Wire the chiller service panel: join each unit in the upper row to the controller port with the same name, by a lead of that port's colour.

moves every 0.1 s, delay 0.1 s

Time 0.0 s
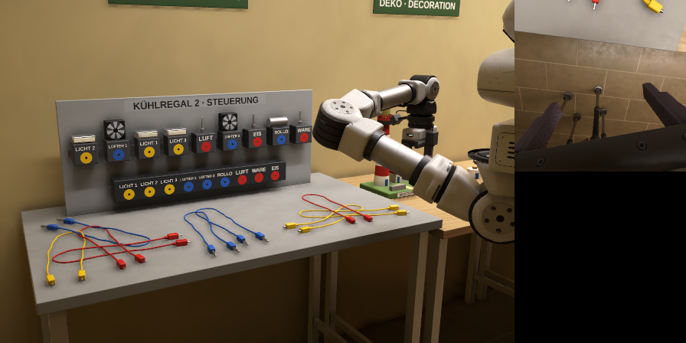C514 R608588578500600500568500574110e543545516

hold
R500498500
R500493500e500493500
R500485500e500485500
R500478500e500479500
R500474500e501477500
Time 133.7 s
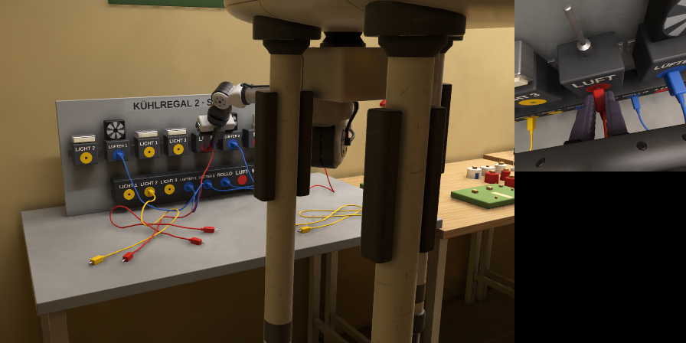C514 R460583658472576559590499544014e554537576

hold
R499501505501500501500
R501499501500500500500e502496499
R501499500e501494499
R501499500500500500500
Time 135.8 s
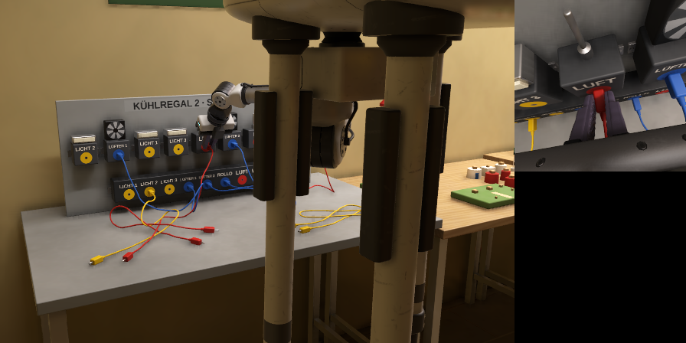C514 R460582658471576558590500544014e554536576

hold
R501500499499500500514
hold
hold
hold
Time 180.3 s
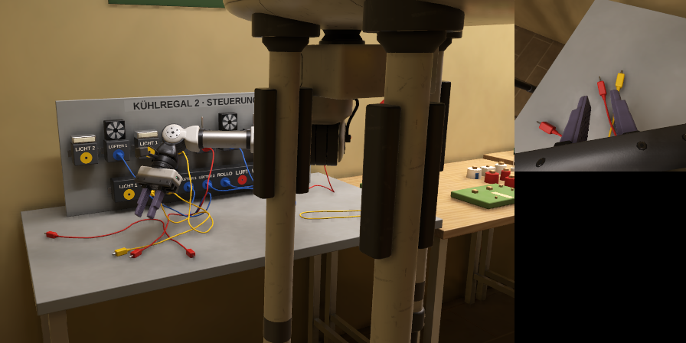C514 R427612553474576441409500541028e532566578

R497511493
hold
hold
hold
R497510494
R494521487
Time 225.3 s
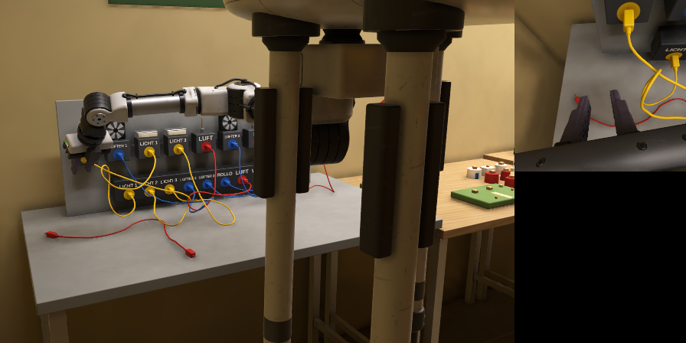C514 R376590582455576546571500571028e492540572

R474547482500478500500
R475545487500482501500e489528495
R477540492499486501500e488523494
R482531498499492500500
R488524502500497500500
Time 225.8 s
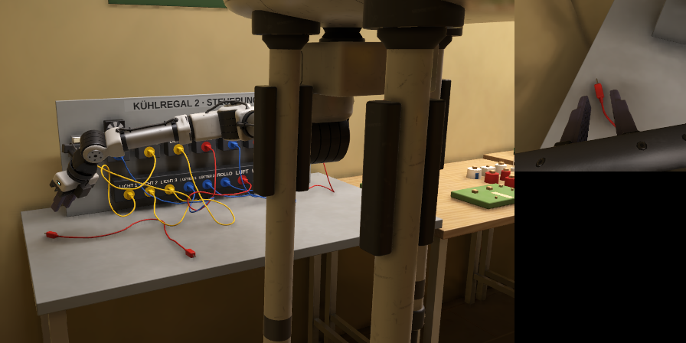C514 R365611576444577531548500588028e487551570

R493510504
hold
hold
hold
R494509503
R488518505
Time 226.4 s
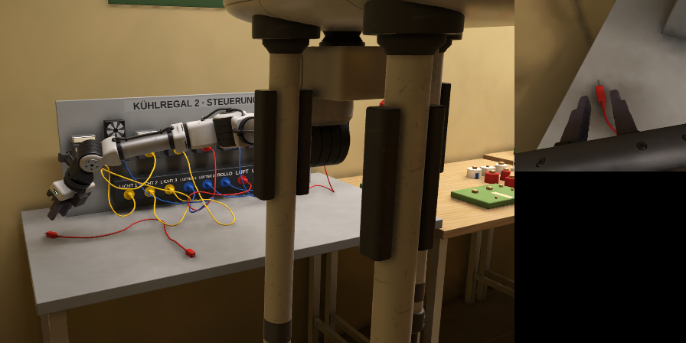C514 R362615577443576531547500588028e485555568

R487524504
R489524503e488511490
R494522502e491509492
R498518501
R500511500
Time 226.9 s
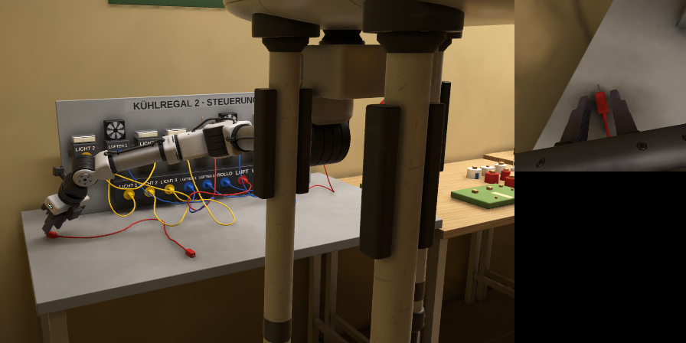C514 R357627579443577530547500588028e478562563

hold
hold
R500500500500500500472
R500500500
hold
hold
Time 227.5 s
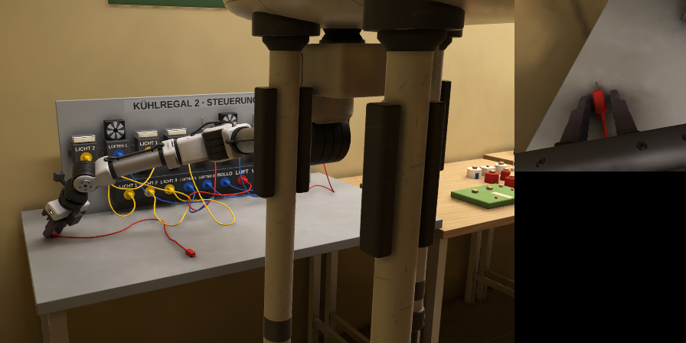C514 R357628579443576531547500588025e478563563

hold
hold
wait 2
R501487500
R504474499
R516467494500502500500e514481513
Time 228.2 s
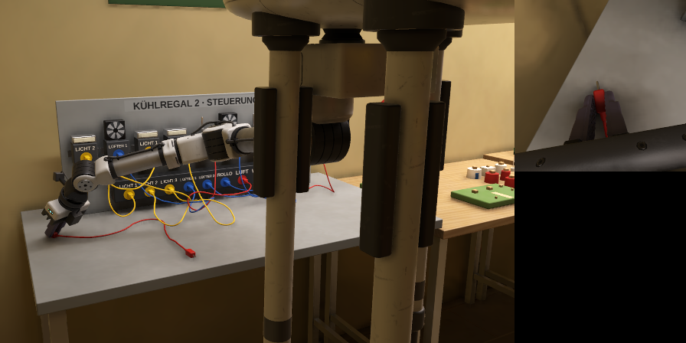C514 R357625579443576531547500588014e480561564

R529470489500503500500e524480518
R541477485500504500500e534481521
R549484482500504500500
R552488480500504499500
R552487480499505499500e536490514
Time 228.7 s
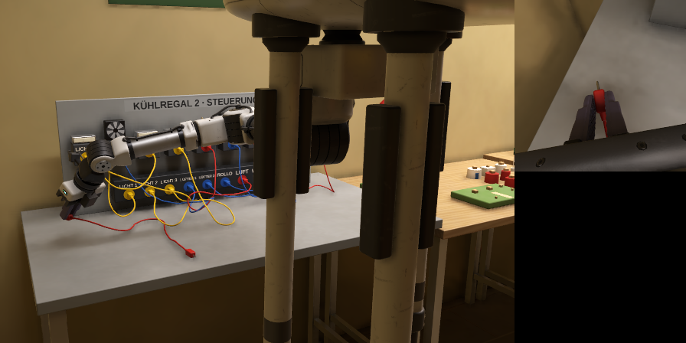C514 R373613572444576534552500586014e493553572

R553488481499505500500e536488512
R553488483500505500500
R554489487500505499500
R555489491500505499500
R556490495500505500500e543492505
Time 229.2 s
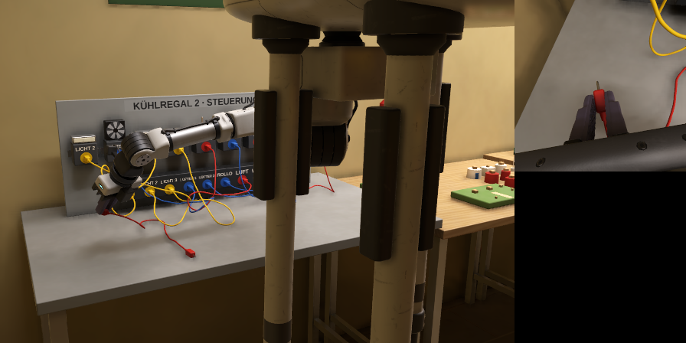C514 R404606563448576538559500580014e517548579

R556490500500505500500
R555491506500506499500e550489501
R555493510500506499500e552490497
R554492515500506500500e557491493
R553492519500506500500e561490489
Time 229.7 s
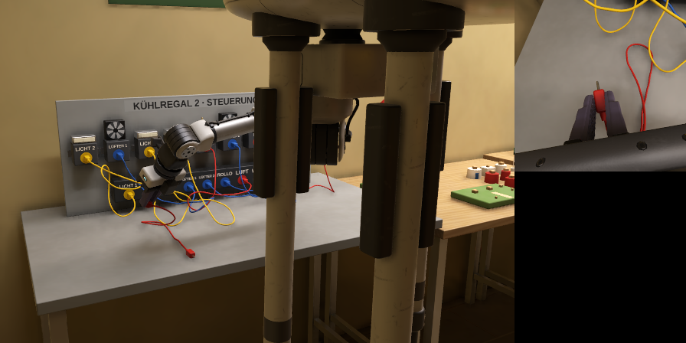C514 R430602564452576543566500575014e538544580

R551494523499505500500e561490483
R550495525499505500500e561491478
R549495526500505500500e559491474
R549495526500506500500e555491470
R549496527500506500500e551492466
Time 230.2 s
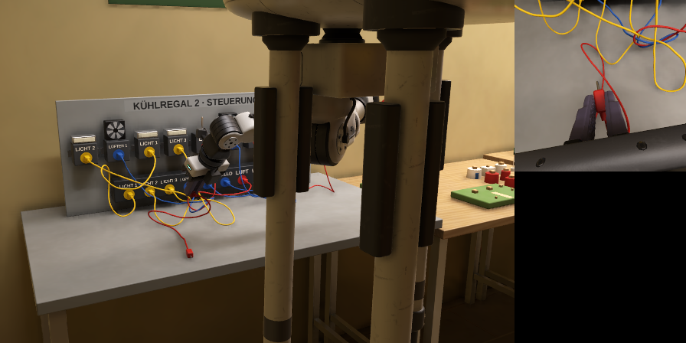C514 R460598577456576547574500568014e576538567

R548497528500505500500e548492463
R548498528500505500500e542493462
R547499529500505500500e537491462
R545500529500505500500
R543501528500504499500
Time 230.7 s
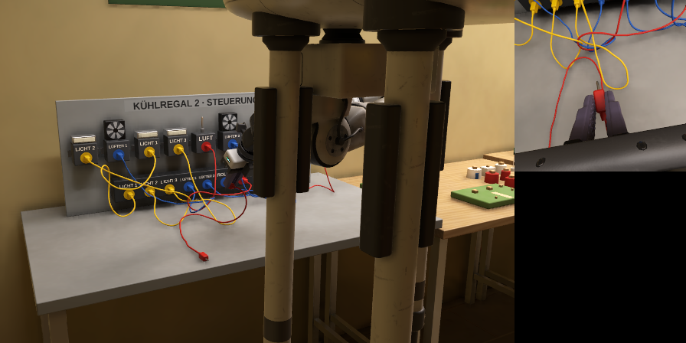C514 R484597591460576551579501561014e595535551

R542502528500504499500e521495471
R542503528500504500500e518494472
R542504529501505500500e514495476
R541504529501505500500e512496479
R540504529500504500500e509496483
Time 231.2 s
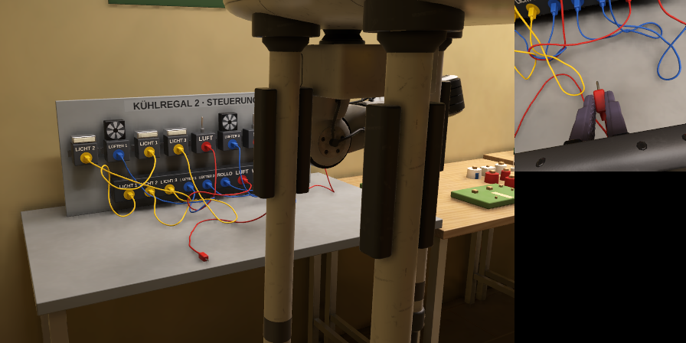C514 R509598607465576555584500554014e607532533

R540505529500504500500e507497486
R541505530500504500500e505498489
R541506530500504500500e503497492
R539505529500504500500
R536504526500503500500
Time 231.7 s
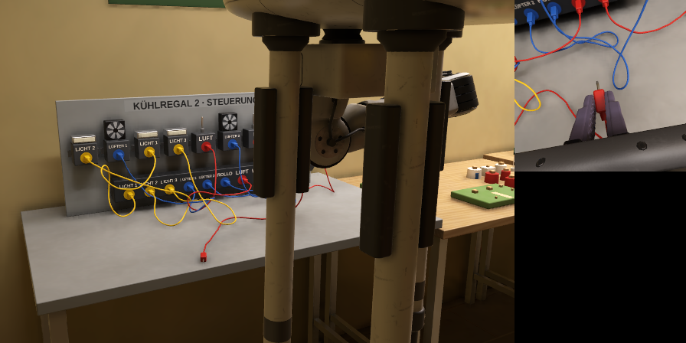C514 R529601621469577556587500548014e610530528

R529504520500503500500
R521503515e500500500
R511501508
R504500503
hold
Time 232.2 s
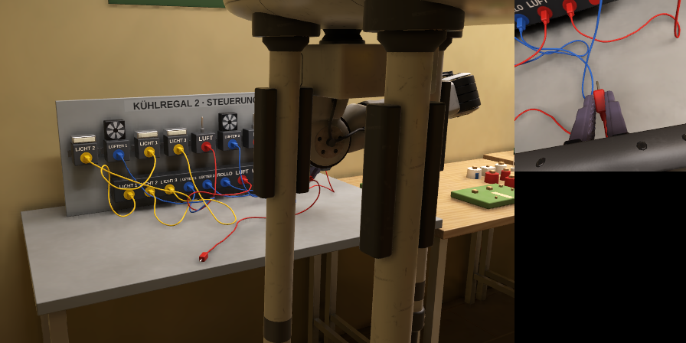C514 R542602631471576558589500545014e610531527

hold
R510504501
R521508505
R524512520
R517513536
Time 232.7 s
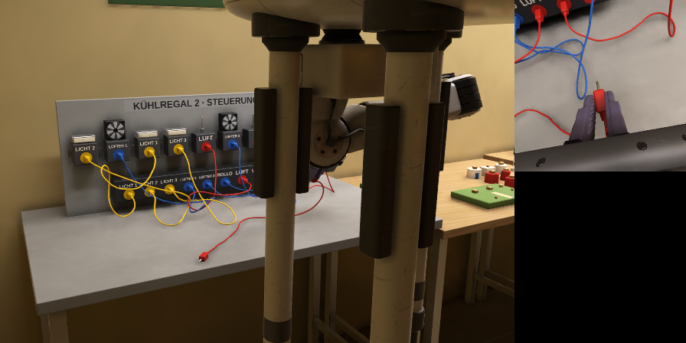C514 R548605633471577558589500545014e611534527

R501511547e485517534
R488507550e477511542
R479503551e471511546
R476501551e469512543
R476501548e467513541
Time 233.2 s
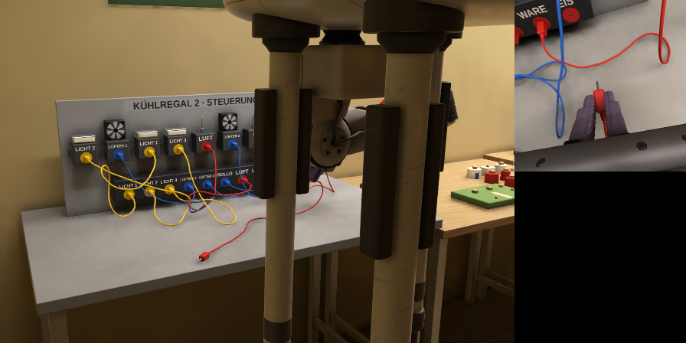C514 R545609658471577557589500545014e599542548

R477502544e467514536
R479503540e468513530
R482503535e469510527
R483505532
R482505528
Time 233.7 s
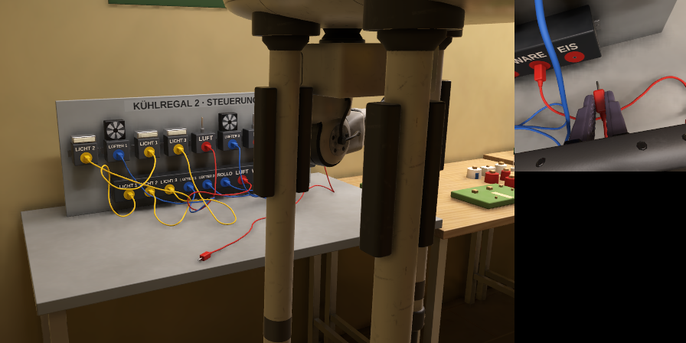C514 R535610677471577557589500545014e585548561

R480506515
R478507502
R479506495
R482506493e497496502
R489504495e499495500
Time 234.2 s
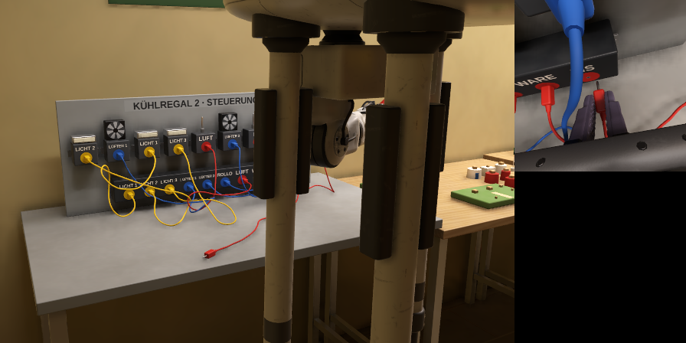C514 R525613683471576558590500545014e576551567

hold
hold
hold
R499500505
R499501510500500499500
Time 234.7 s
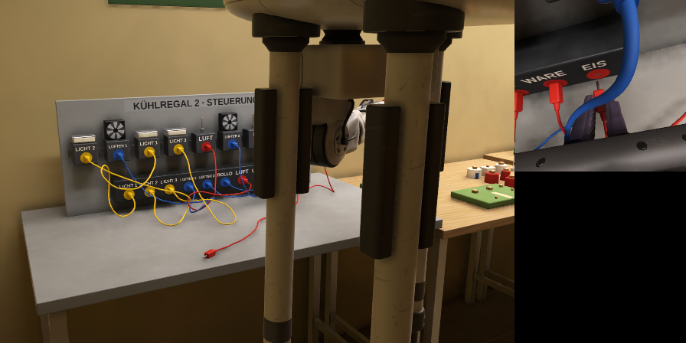C514 R522614682471576558589500545014e575551568

R497501512
R496500512
R494500511501500500500
R495501512503501501500
R494502513504501501500
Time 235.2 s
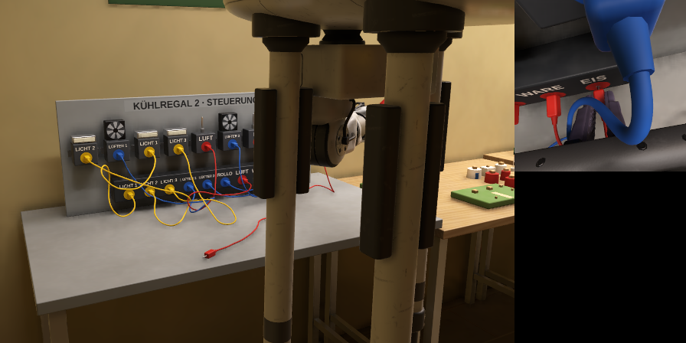C514 R521615687472577558589499545014e570553571

R493503515504500502500
R495503513504500501500
R495503512
R498501506501500500500
R501499501499500499500e501493499
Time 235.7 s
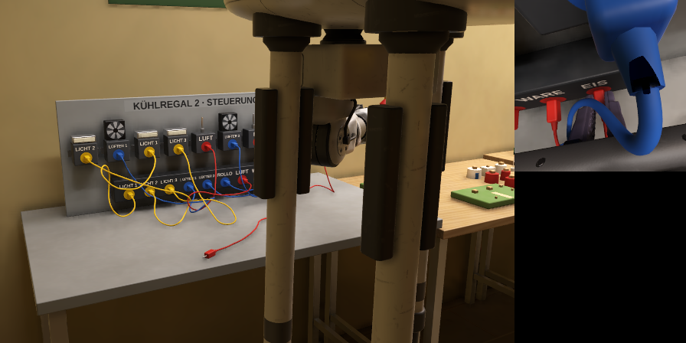C514 R520615688471575559590499545014e569554571

R502498500
R501498500
hold
hold
R501498500500500500514
hold
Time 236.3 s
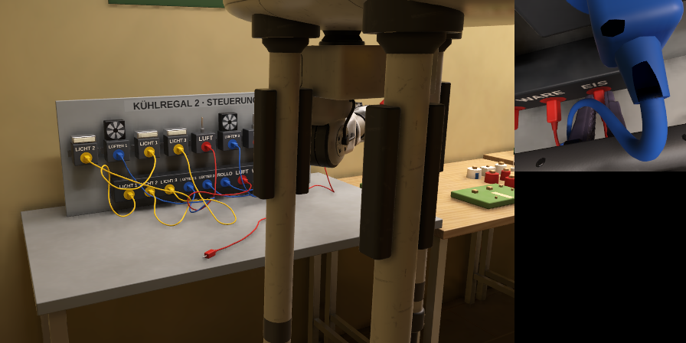C514 R520615688472576558589499545014e569553571

hold
hold
hold
hold
R501496496
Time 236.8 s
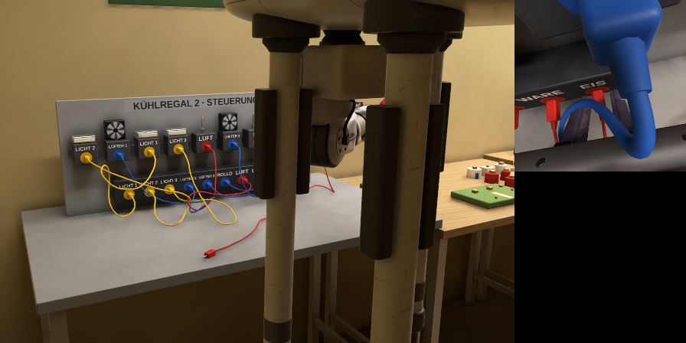C514 R521614688472576559590499545028e569553571

R505486489
R509476482
R512469477
R513467473499500500500e528469480
R516465469
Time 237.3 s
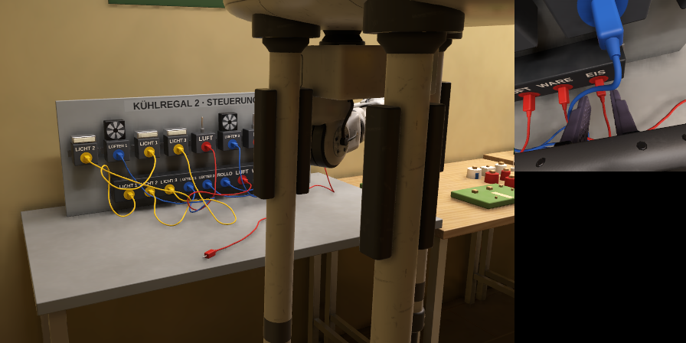C514 R525602678472576559590499544028e581542564

R516465464499498500500
R513466459499496501500
R504475455499490501500e529485469
R492487451499483500500e526497472
R482498449499477500500e523511476
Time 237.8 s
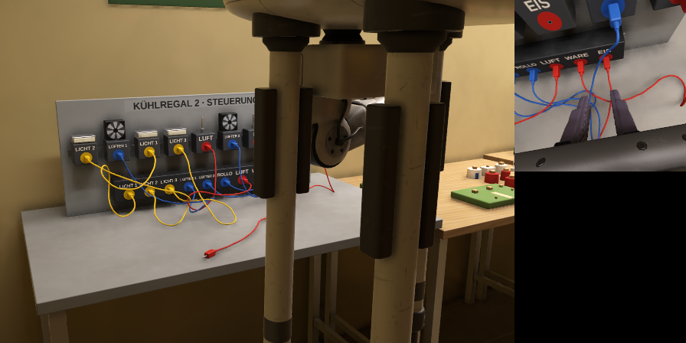C514 R529588657464576554583499556028e597532549

R476505450500473501500e519520481
R474509450500472501500e515524485
R473509450500472501500e511525489
R473509450500472501500e508523491
R474509450500472501500
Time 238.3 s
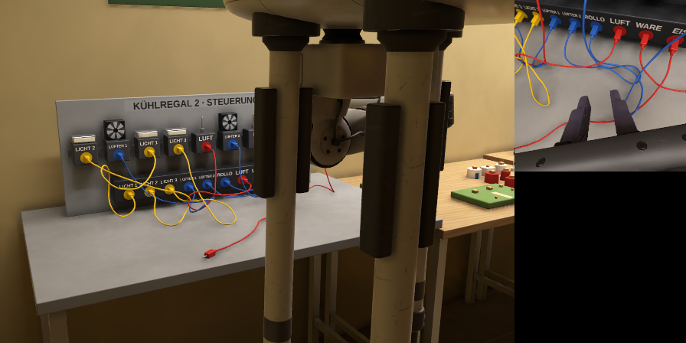C514 R516592631444576531547499588028e604543541

R473509450500472500500
R474509450500472500500e500519500
R474510450499472501500e497516504
R475510450499473501500e496514505
R475510451500473500500e494516507
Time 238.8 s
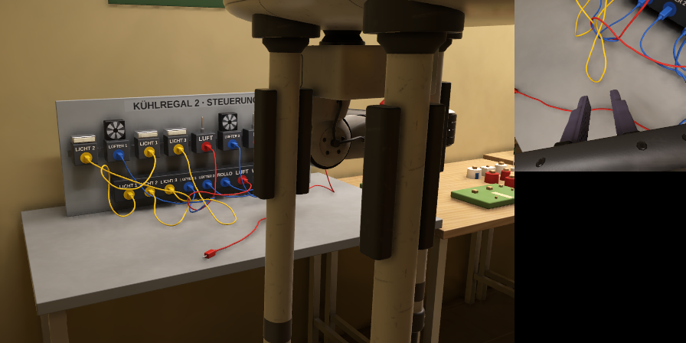C514 R502597604436576500499500600028e604552541

R475508451500473500500e492511510
R475509450500473500500e489511513
R476509451500473500500e488508515
R476509451500473500500e485507518
R476510451499473500500e481509521
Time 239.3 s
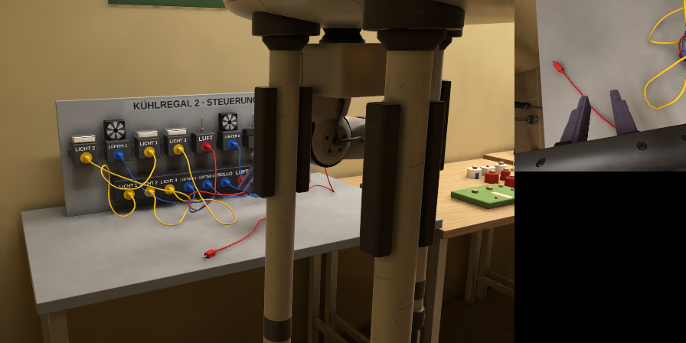C514 R489602578444577470452499588028e598557548

R476510452499474500500e479509522
R477511453500475500500e476507523
R478513455500477500500e476508522
R480515461500481500500e475509520
R485517471500488500500e482510513
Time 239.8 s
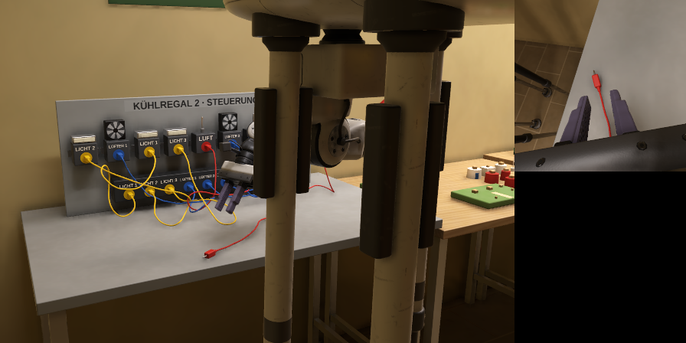C514 R477609554462577448420500559028e586562559

R489518481500495500500e489508507
R494514490
hold
R500502500
hold
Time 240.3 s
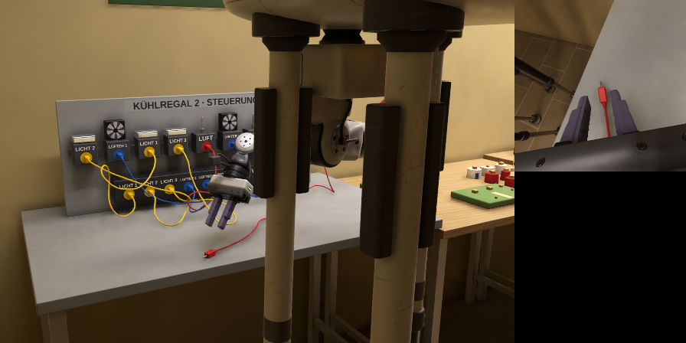C514 R474615549464577447417500556028e583565561

hold
hold
R497510495
R494521490500502500500
R492526489
R494526491500502501500e497512498
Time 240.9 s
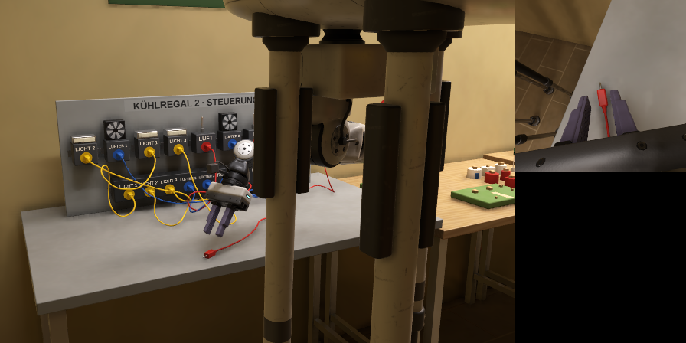C514 R472621546464577447418500557028e582567561

R497524494
R499520498
R500512500
hold
hold
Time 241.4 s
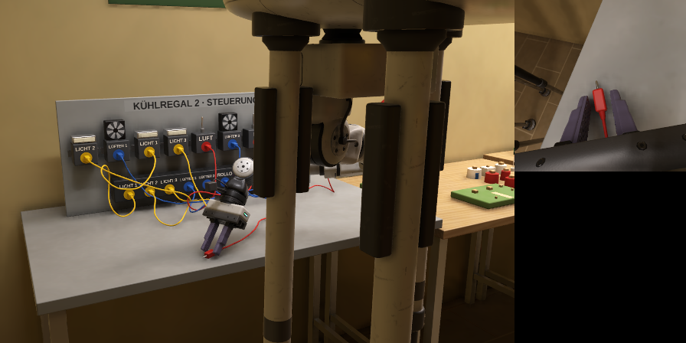C514 R471630544462577448418499558028e581573560

R500500500500500500472
hold
hold
hold
hold
hold
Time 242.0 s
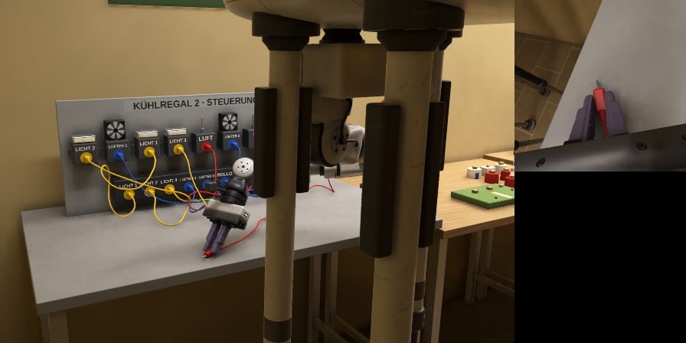C514 R471630544462577448418499558014e581573560

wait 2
R500487501
R501473503500501499500
R504462509500506499500e510480499
R507459518500511500500e518478493
R510458527499516501500e523479487
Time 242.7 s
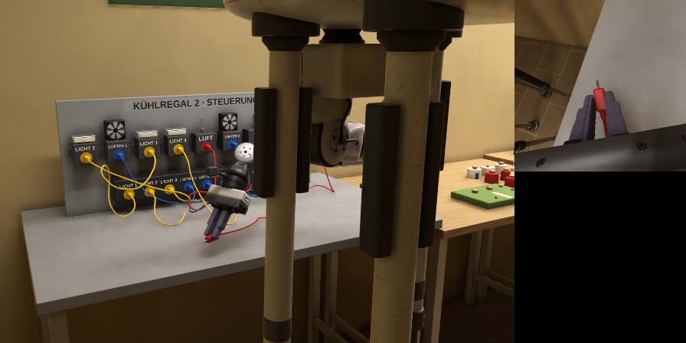C514 R472618547460577450422500563014e583568560

R512460535499520501500e525480483
R513461538499523500500e525481481
R514462540499524500500e521479482
R514465542500524500500e519479483
R515469545500525501500e518481482
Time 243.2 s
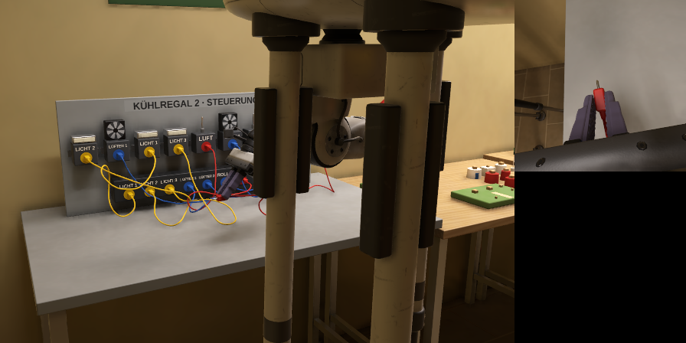C514 R479595568442576471456500590014e597554550

R517475547500525501500e514484484
R518479549500526500500e512483486
R518483551500526500500e509484489
R518486552500526501500e505483492
R519490553500527501500e503481494
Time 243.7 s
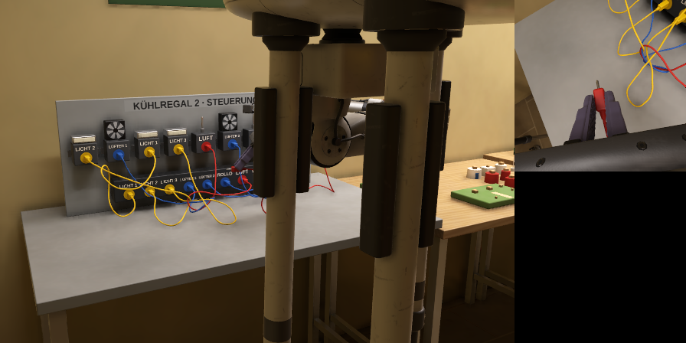C514 R489584595434575501501500600014e602545543

R519493553500527500500e501482497
R520496554500526500500e499483500
R520499554500526500500e496482503
R520500554500526500500e493478505
R520500554501526500500
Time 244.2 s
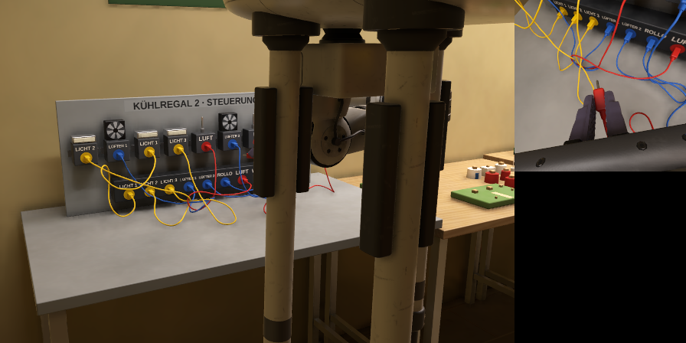C514 R499582620440575528543501590014e602538543

R520499554501526500500
R520499554500526500500
R518500554500526500500e480479517
R516501552501524499500
R511501548501520499500
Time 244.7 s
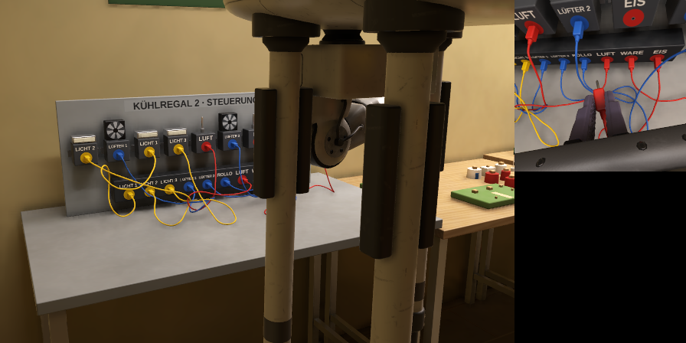C514 R510581651461574555582501558014e592526552

R504502543500515499500
R496503538500509499500e474503523
R490504534e474506522
R488504528500501500500e477508519
R489503522
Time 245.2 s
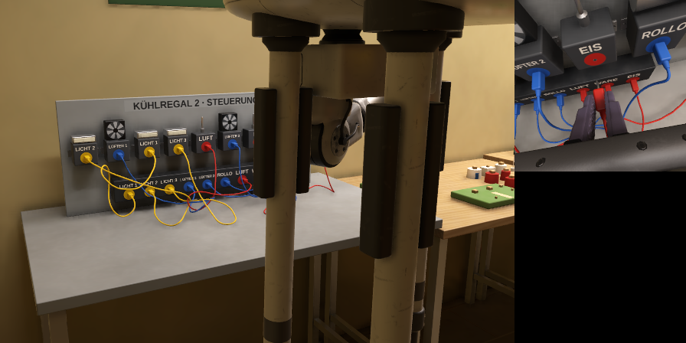C514 R509581669469574560589500545014e582527561

R493501512
R497501504
hold
hold
R498501504501500500500
R496501509502500500500
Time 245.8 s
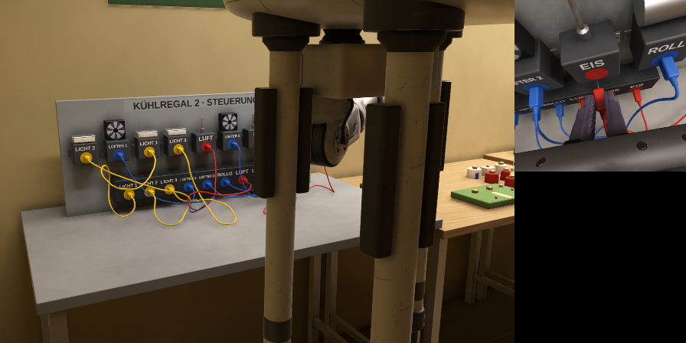C514 R506582674469574560589500545014e576530565

R495501511
R495500511
R495500510502500500500
R494501511503501501500
R494502513504501502500
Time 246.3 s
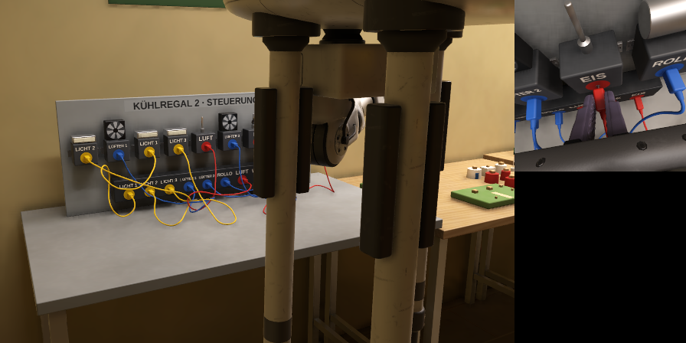C514 R504582678470573561589499545014e573532568

R493503515504500502500
R494503513
R495502512
R498501507502500501500e499498500
R501499501500500500500e500495500
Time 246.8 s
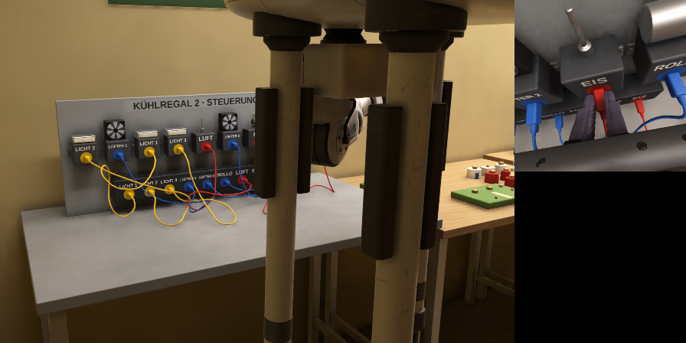C514 R504582679469572562590500545014e572533568

R501498500500500499500e500495499
hold
hold
hold
R499499504502500501500
R497500508503501502500
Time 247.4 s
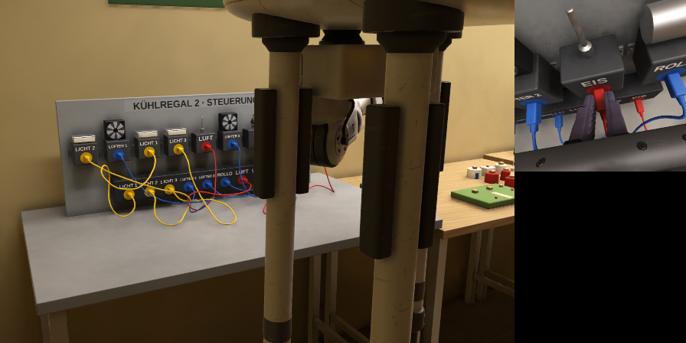C514 R504582679470573562589499545014e572532568

R495501511504501502500
R494502514505500502500
R494503514506499503500
R494503514506499503500
R495503513503501501500
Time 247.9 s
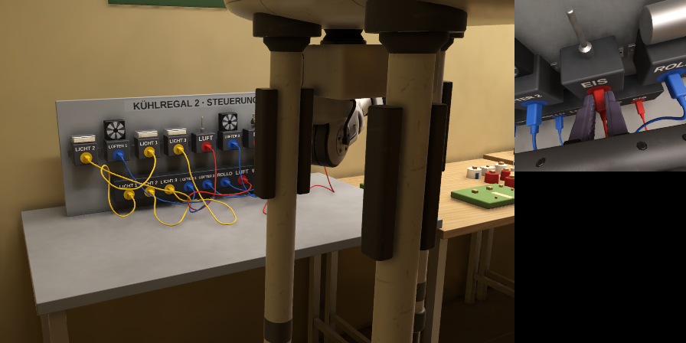C514 R504582680469571563589500545014e572533568

R495502513500502499500
hold
R495502511503500501500
R498501505503500501500
R501499499500500500500
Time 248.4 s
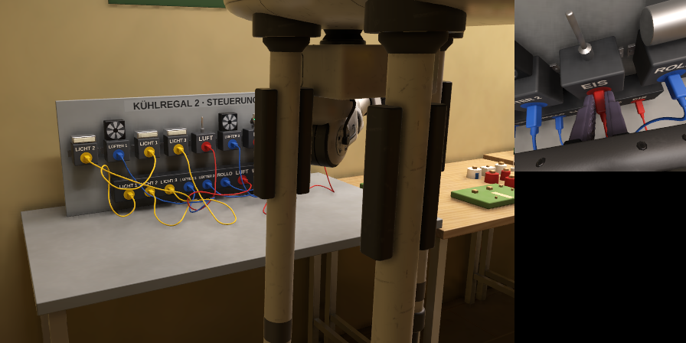C514 R503582680470572562590499544014e571533569

R502499498499500499500
hold
R501499498
hold
R502499498500500500514
hold
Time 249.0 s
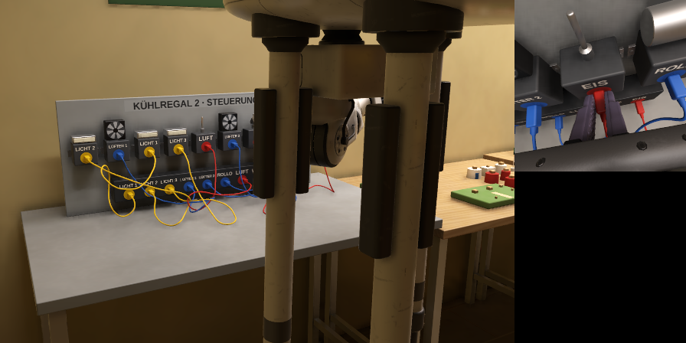C514 R503582680470572562590499544014e571533569

hold
hold
hold
hold
R500500498e500494499
R503493493
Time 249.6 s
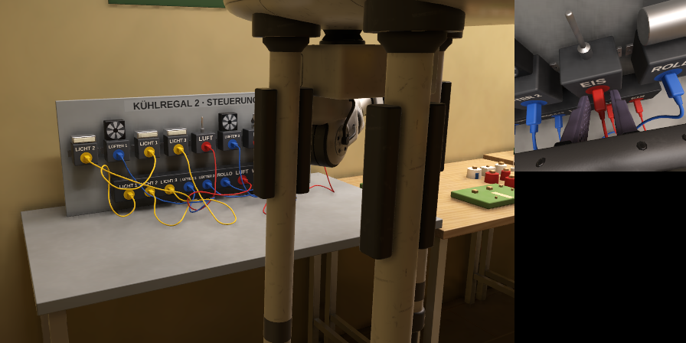C514 R504582679470572562590499544028e572532568

R507484486
R511480479499500500500
R513481473
R517485465498500499500e525480476
R519490458497500499500e528480471
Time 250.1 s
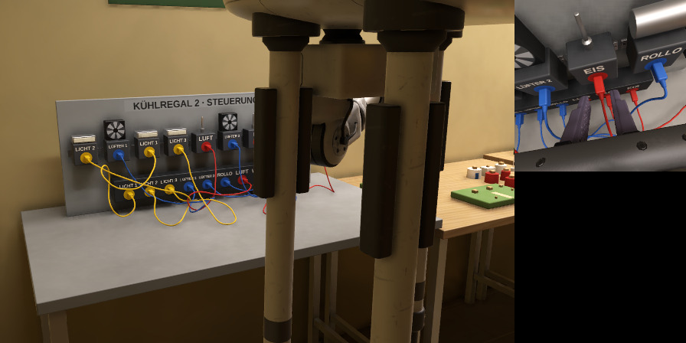C514 R509574669470573561590499544028e582523559

R516496453496503499500e528486471
R511500451497507499500e526496474
R504505450498510500500e523503478
R499507450499512500500e516499482
R495509451499514500500e511501488
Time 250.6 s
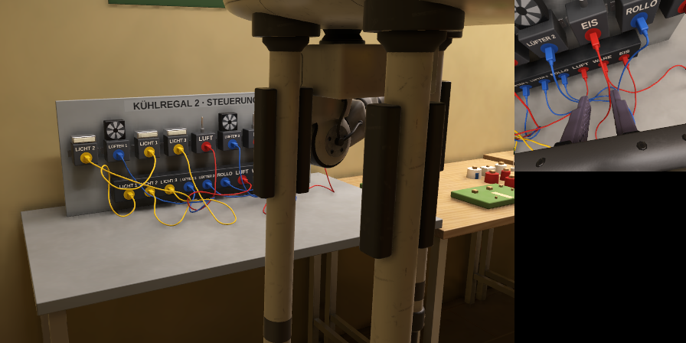C514 R515573647477576561593500536028e593520548

R493511452499516500500e507507495
R493511456500515500500
R494509461500513499500
R495506469499510499500
R496505478499507500500
